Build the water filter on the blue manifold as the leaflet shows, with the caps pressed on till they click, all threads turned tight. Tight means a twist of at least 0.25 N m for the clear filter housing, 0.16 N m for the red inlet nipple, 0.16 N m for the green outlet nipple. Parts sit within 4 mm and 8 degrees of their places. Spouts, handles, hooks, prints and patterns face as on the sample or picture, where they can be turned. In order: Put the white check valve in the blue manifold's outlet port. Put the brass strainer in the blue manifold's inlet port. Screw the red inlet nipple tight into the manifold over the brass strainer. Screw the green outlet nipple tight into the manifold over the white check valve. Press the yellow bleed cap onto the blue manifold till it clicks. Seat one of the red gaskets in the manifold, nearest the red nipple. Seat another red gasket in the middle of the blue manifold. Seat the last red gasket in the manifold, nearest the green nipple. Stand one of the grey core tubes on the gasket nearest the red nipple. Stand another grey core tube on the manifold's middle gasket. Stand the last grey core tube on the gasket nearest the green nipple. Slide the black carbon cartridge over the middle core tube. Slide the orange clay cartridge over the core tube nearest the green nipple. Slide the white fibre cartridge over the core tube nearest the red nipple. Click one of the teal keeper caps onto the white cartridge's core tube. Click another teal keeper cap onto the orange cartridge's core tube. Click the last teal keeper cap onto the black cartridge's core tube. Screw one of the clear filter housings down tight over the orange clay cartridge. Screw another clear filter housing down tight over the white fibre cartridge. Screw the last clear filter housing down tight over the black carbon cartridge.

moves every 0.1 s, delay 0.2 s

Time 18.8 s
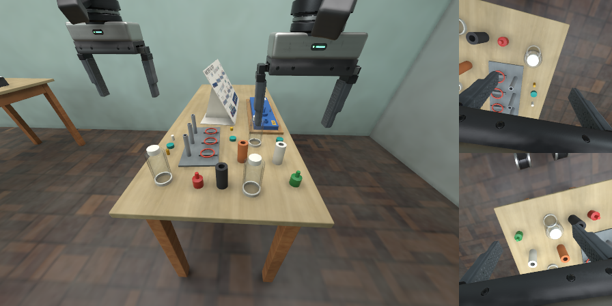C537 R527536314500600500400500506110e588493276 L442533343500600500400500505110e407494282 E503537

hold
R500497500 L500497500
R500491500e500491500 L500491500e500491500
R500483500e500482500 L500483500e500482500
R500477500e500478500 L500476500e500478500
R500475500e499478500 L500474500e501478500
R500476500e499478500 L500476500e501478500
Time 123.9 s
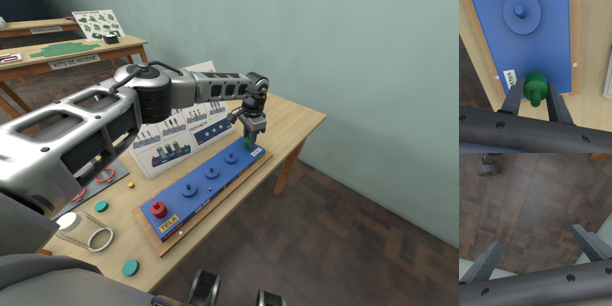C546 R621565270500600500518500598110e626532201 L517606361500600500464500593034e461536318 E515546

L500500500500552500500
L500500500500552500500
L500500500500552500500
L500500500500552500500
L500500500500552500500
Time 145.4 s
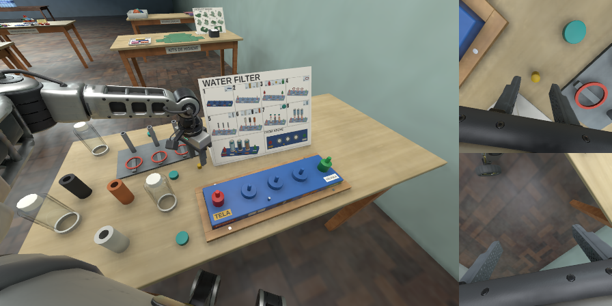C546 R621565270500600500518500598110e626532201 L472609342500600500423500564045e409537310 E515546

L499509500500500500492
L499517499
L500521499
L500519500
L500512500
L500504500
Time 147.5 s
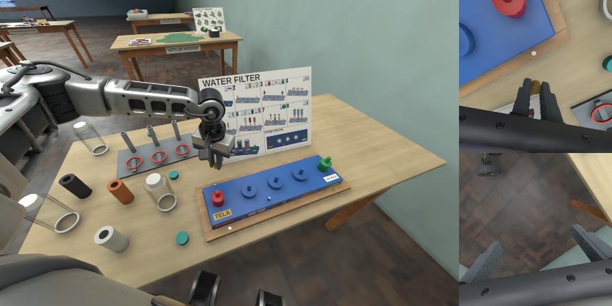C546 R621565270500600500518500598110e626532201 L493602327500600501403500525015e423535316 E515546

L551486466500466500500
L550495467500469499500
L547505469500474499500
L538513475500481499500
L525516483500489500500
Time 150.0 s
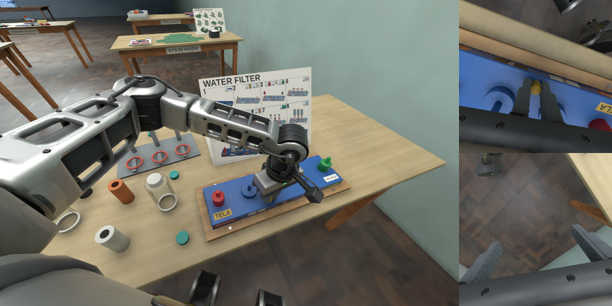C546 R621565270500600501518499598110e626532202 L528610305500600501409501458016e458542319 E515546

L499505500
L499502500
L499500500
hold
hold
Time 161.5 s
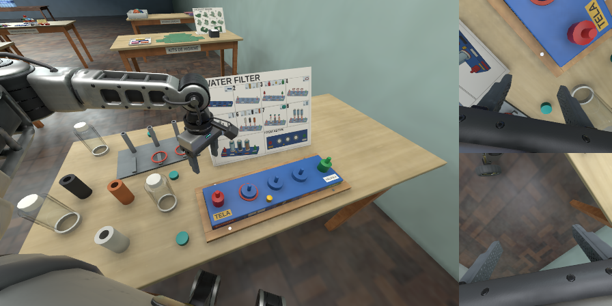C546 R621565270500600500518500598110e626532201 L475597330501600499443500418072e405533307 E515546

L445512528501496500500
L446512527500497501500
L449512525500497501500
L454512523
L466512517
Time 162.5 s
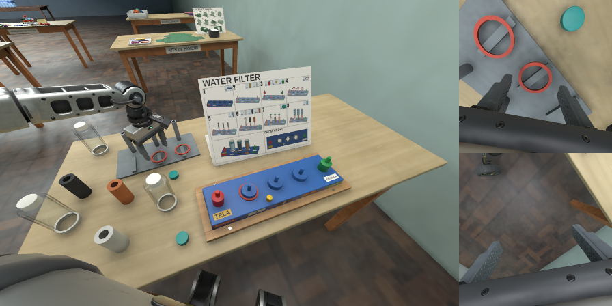C546 R621565270500600500518500598110e626532201 L432608352500600499450500413072e391536295 E515546

hold
hold
L501499500
hold
L501500500
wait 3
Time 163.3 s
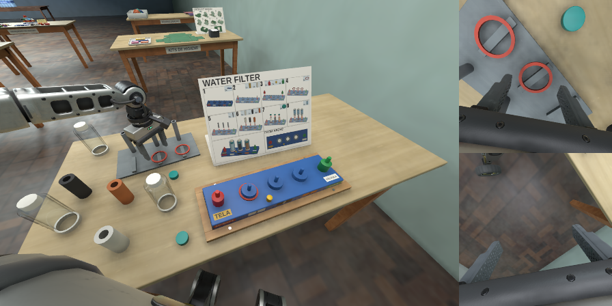C546 R621565270500600500518500598110e626532201 L432608352500600500450500413072e391536295 E515546

L500506500
L500513500
L500516499
L500514499
L500508500
hold
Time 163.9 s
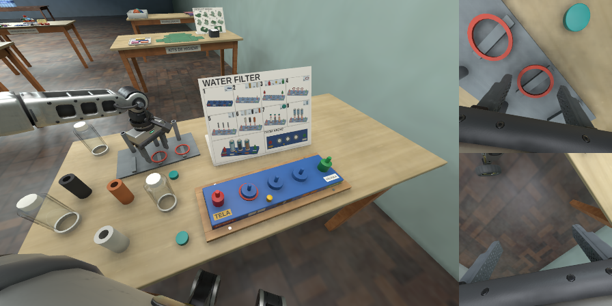C546 R621565270500600500518500598110e626532201 L432613352500600500450500413072e391538296 E515546

hold
hold
L500500500500500500483
hold
hold
hold
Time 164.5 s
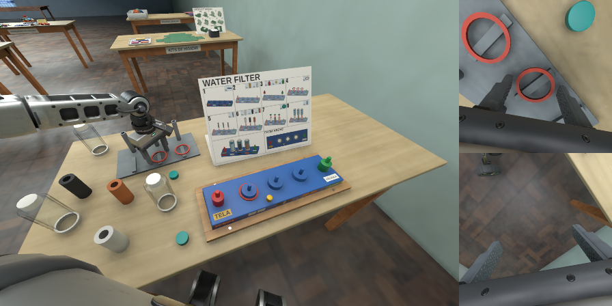C546 R621565270500600500518500598110e626532201 L432615352500600500450500413057e392538296 E515546

L502495500
L505485499
L515477495500498500500
L530475490500497500500
L543475486500496500500
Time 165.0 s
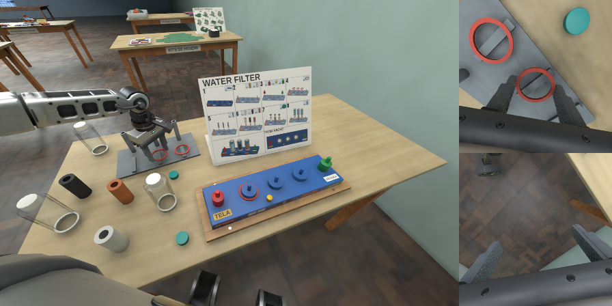C546 R621565270500600500518500598110e626532201 L435609351500600500451500413057e391536296 E515546

L551476483500494500500
L555476482500493500500e521490520
L556477482500493500500e526490521
L556481482500492500500e530492522
L557487481500491500500e536495523
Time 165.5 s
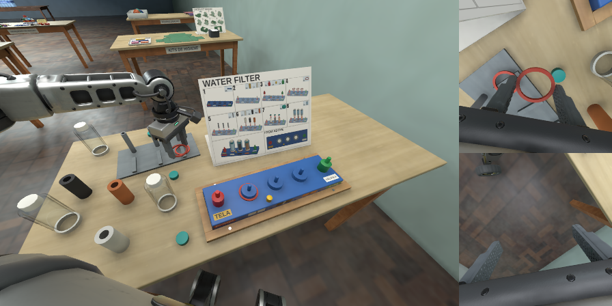C546 R621565270500600500518500598110e626532201 L459597343500600500459500409057e398534302 E515546

L558493481500491500500e542496523
L559500481499491500500e545498521
L559504481500492499500
L559505481500492499500
L559504481500492499500
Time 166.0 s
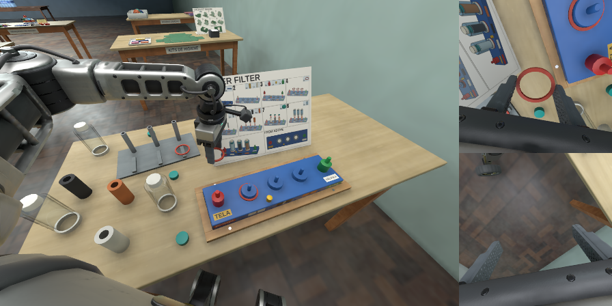C546 R621565270500600500518500598110e626532201 L494593331499600500476500403057e424531316 E515546

L559504481500492500500
L557504482500494500500
L554505483500495499500
L545507485500496499500
L531509489
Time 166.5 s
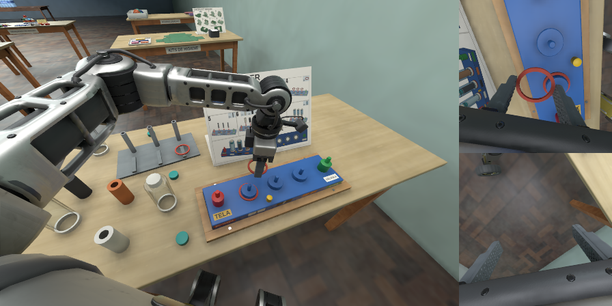C546 R621565270500600500518500598110e626532201 L526595321499600500489500401057e454533319 E515546

L517508495501499500500
L507504498
L501501500500500499500
hold
hold
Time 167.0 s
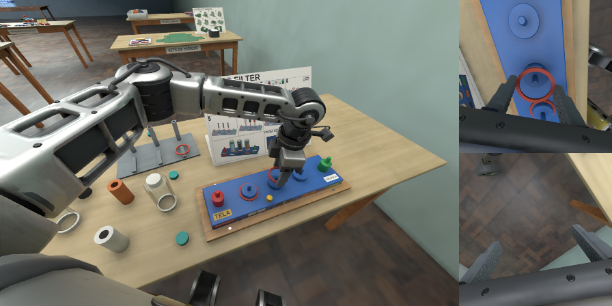C546 R621565270500600500518500598110e626532201 L535599318500600500491500400057e463535317 E515546

hold
L501505500
L501510500
L500513500
L499513500
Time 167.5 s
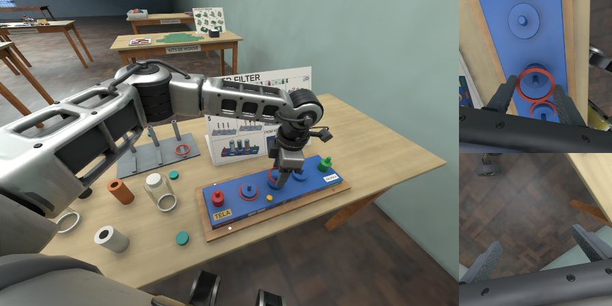C546 R621565270500600500518500598110e626532201 L535601318500600500491500400057e463536317 E515546

L500513500
L500513500
L500513500
L500512500
L500507500
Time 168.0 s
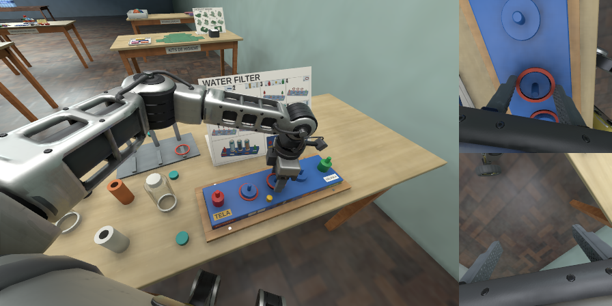C546 R621565270500600500518500598110e626532201 L535608318500600500491500400057e464540317 E515546

hold
L500500500
hold
L500500500500500500514
hold
hold
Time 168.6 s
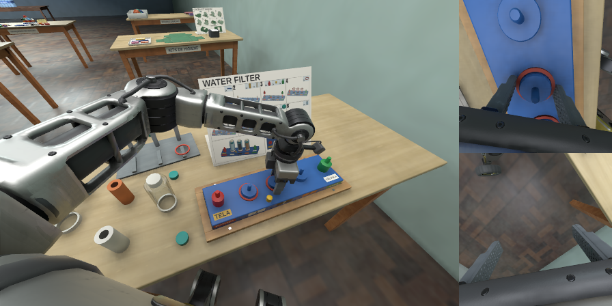C546 R621565270500600500518500598110e626532201 L535610318500600500491500400058e464541317 E515546

hold
L499498500
L497491502500499500500
L494482506500497500500
L484474512500494500500
L472470516500491500500
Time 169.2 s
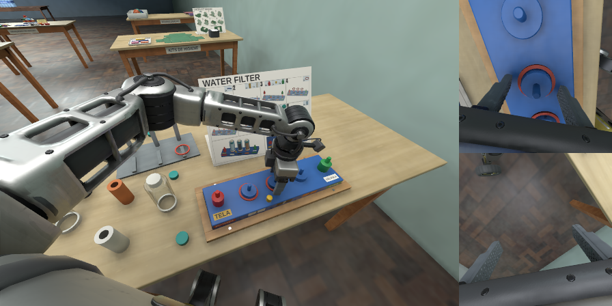C546 R621565270500600500518500598110e626532201 L533606319500600500493500400071e462539317 E515546

L457476514500488500500e456483506
L447484509499485500500e447486502
L442489502499483500500
L441492496500481500500
L441494492500480501500
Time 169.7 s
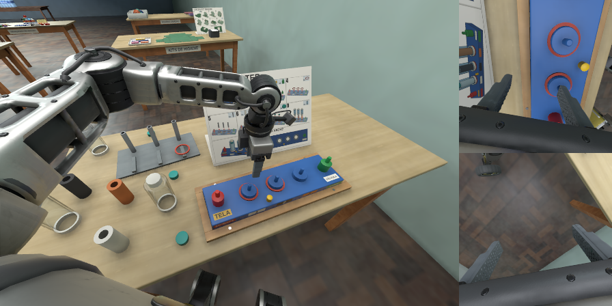C546 R621564270500600500518500598110e626532201 L510593325501600500518500402071e438530319 E515546

L441496491500479501500
L441501493499479501500
L440506496499479500500
L441511504500478500500
L445513514500479501500e459502470
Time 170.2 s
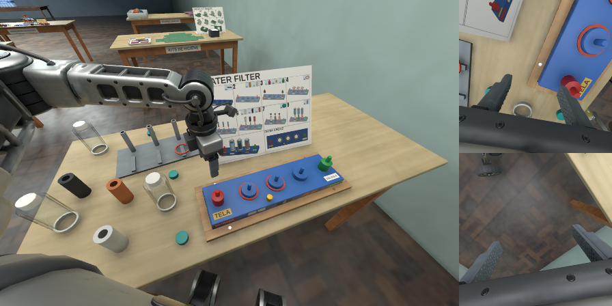C546 R621564270500600500518500598110e626532201 L477592322501600500554500416071e406530308 E515546

L453514528499480501500
L462514540500481501500
L474514549500482501500
L483513554500484500500
L492512554500486500500
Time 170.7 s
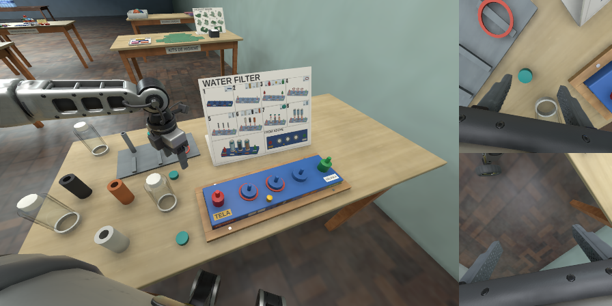C546 R621565270500600500518500598110e626532201 L455600335500600500579500439071e394533299 E515546

L498513549501489500500
L501513537501493500500
L502512523501496501500
L502507511
hold
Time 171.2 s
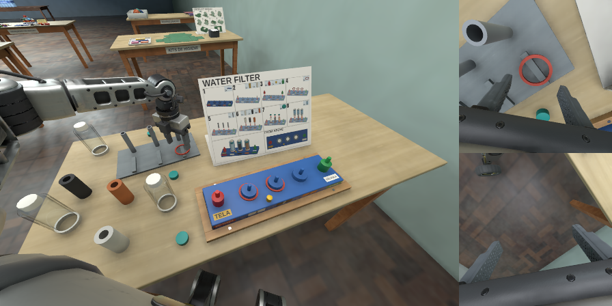C546 R621565270500600500518500598110e626532201 L452608361500600500591500458071e405537308 E515546

hold
hold
L501506500
L502512500
L501515500
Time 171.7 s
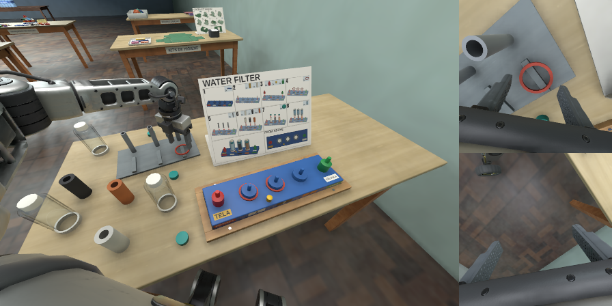C546 R621565270500600500518500598110e626532201 L452609361500600500591501458071e406538308 E515546

L501514500
L500508500
L500502500
L500500500
hold
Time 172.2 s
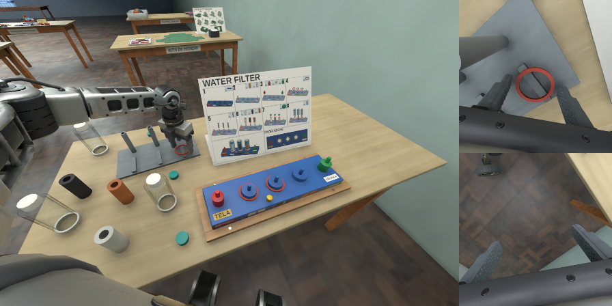C546 R621565270500600500518500598110e626532201 L452615361499600500591501458071e407540309 E515546

L500500500500500499484
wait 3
L500499500
L500490498500500501497
L501481493e495488498
L504478478
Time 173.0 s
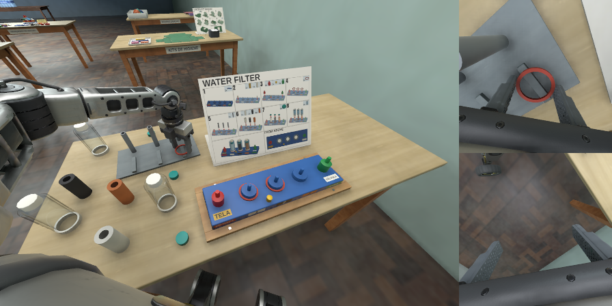C546 R621565270500600500518500598110e626532201 L452614361500600500591500458058e407540308 E515546

L506480461
L510484449499501500500
L515487444
L522489444500501500500
L529489447500501499500
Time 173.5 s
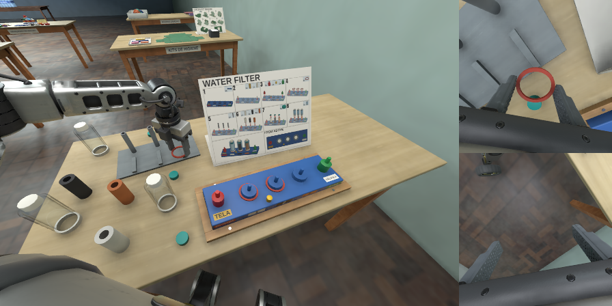C546 R621565270500600500518500598110e626532201 L456604343500600500590501457058e397535302 E515546

L539489456499501499500e515495513
L549490467499502500500e532494524
L556492481e545496530
L560494494499501500500e555497530
L561495505499501500500e559500526
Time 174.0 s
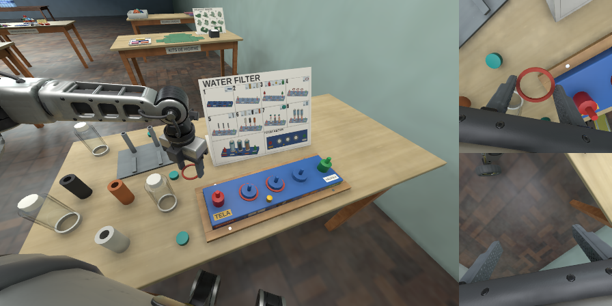C546 R621565270500600500518500598110e626532201 L476598320500600501589500455058e409532310 E515546

L561497512500502499500e558502520
L559499516e558502513
L559499518500501499500
L559499519500502500500
L559499518
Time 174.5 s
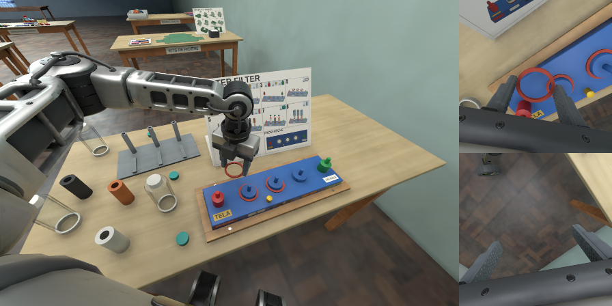C546 R621565270500600500518500598110e626532201 L509596324500600500588500453058e441533319 E515546

L560499514501501499500
L560500508501501499500
L556501499
L550502491
L537505489501501499500
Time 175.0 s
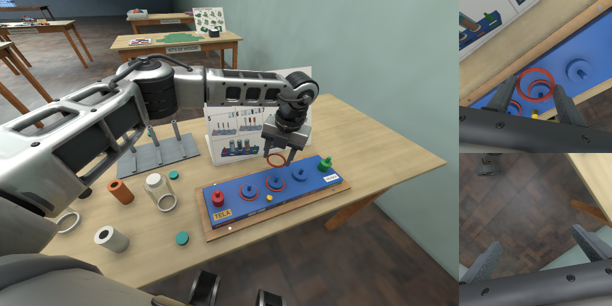C546 R621565270500600500518500598110e626532201 L542596330500600499587500451058e475535314 E515546

L523507490
L510506495
hold
hold
L500500501
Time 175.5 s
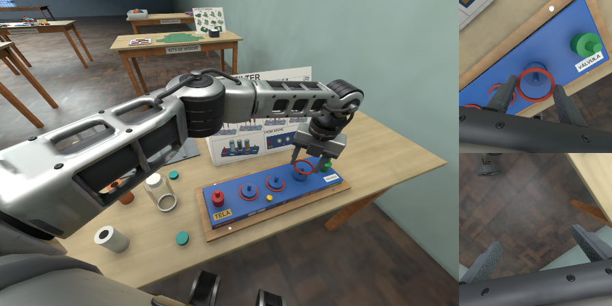C546 R621565270500600500518500598110e626532201 L556598325500600500587500450058e486537308 E515546

hold
hold
L500505500
L500511500500500501500
L500514500
L500513500
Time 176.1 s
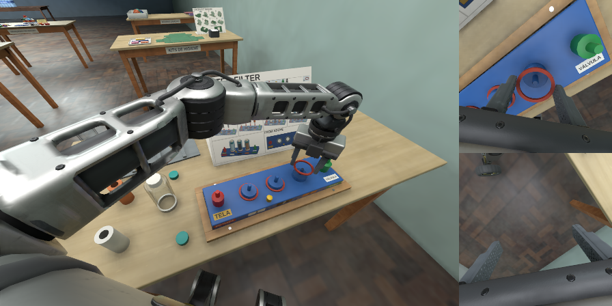C546 R621565270500600500518500598110e626532201 L556600325500600500587500450058e487538307 E515546

L500513501
L500514501
L500514500
L500512499
L500507500
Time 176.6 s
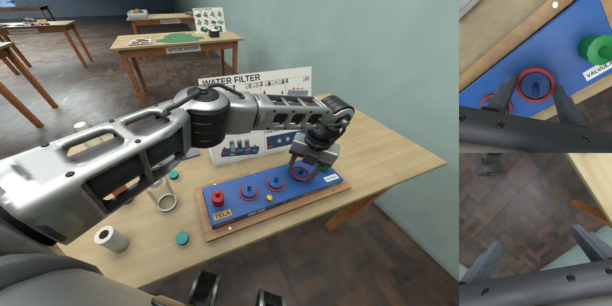C546 R621565270500600500518500598110e626532201 L556608326499600500587501450058e488542306 E515546

hold
hold
hold
L500500500500500500512
hold
hold
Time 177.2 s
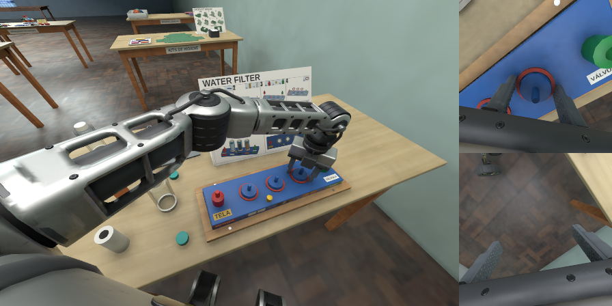C546 R621565270500600500518500598110e626532201 L556610326500600500587500450060e488543306 E515546

hold
L499494500
L496485501
L488475503
L476468506
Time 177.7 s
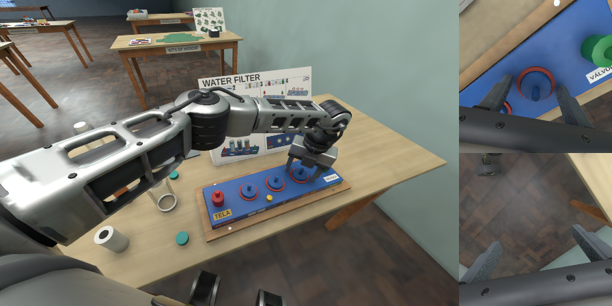C546 R621565270500600500518500598110e626532201 L555607326499600500587501450070e486541307 E515546

L462468509
L451473511
L444478513
L442480513
L442481513
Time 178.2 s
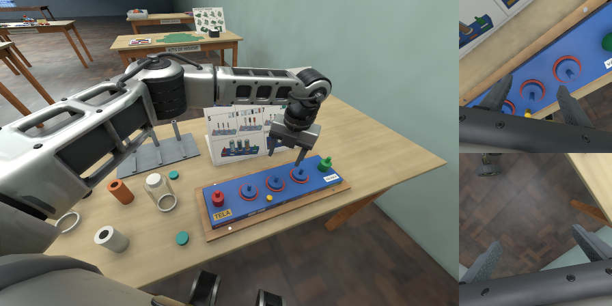C546 R621565270500600500518500598110e626532201 L534591331500600501587500450070e463532317 E515546

L442481513
L442480513
L441481513
L442481514
L442482514
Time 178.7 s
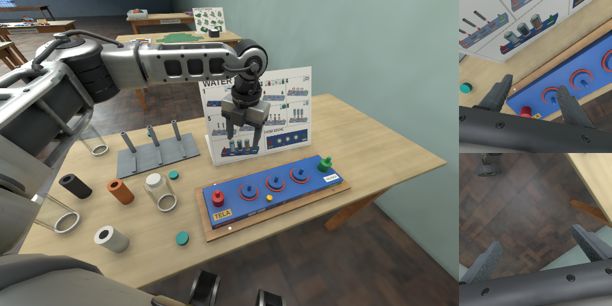C546 R621565270500600500518500598110e626532201 L502581338500600501587500450070e433526318 E515546

L442486513
L441493513e457496481
L440498514
L439500514
L439503514
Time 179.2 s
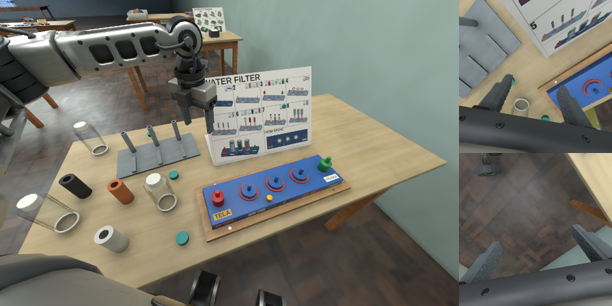C546 R621565270500600500518500598110e626532201 L470574346500600500587500450070e408525309 E515546

L440506514
L441509514500500500500
L441511514
L441512514
L441512514
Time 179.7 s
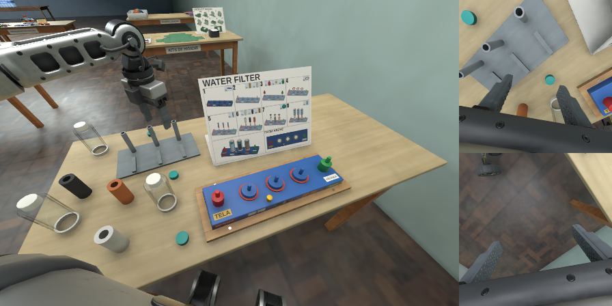C546 R621565270500600500518500598110e626532201 L437578353500600500587500450070e392529297 E515546

L443512513
L446512512
L456512510
L470513507e499500498
L483511504
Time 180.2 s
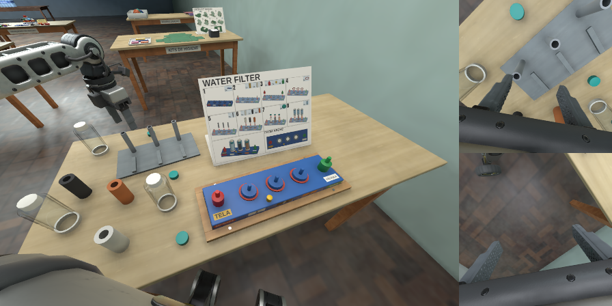C546 R621565270500600500518500598110e626532201 L408585360500600500587500450070e387532291 E515546

hold
hold
hold
L501507500500500500468
L501515500
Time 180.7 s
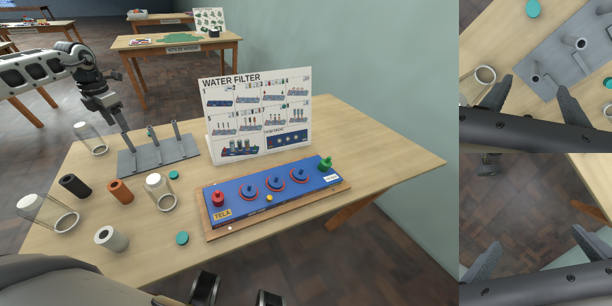C546 R621565270500600500518500598110e626532201 L403587361500600500587500450070e387532291 E515546

L500522500
L500525500
L501523500
L501518500
L500510500
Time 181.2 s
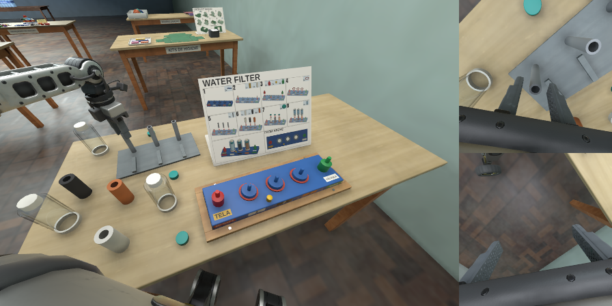C546 R621565270500600500518500598110e626532201 L404598361500600500587500450038e387534291 E515546

hold
hold
hold
L500499500500500500471
hold
hold
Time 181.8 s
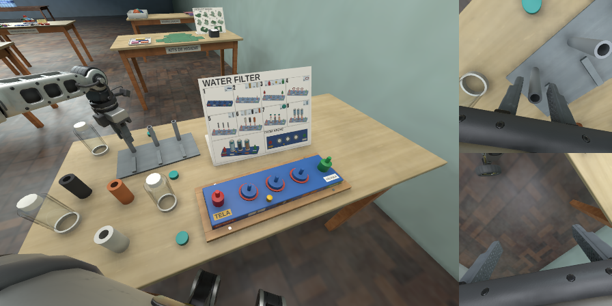C546 R621565270500600500518500598110e626532201 L403601361500600500587500450038e387535292 E515546

hold
L500494500
L500484500
L506473498
L516465493500501500500
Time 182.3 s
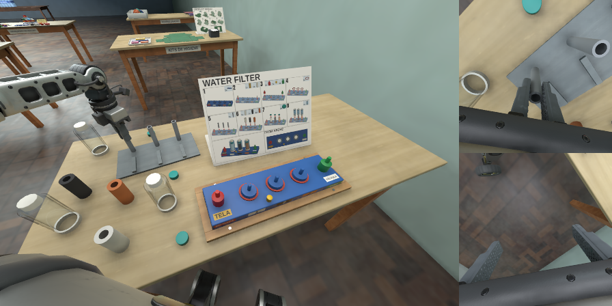C546 R621565270500600500518500598110e626532201 L404598361500600500587500450017e387534291 E515546

L530469486500503500500
L546482479500504500500
L556492475499505500500
L558495474499506500500e506495507
L559496474499507500500e509494511
